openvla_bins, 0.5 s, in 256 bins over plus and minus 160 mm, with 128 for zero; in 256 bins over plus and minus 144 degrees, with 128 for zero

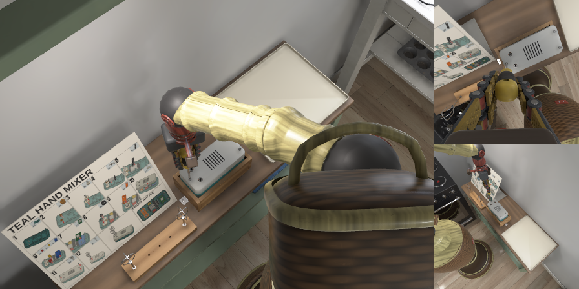R -78 32 1224, -1 39 92, 95 -28 13, 31. Base. Camera 1439, -1 -41 -91

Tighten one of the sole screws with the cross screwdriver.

129 125 129 128 105 76 41 128 128 128
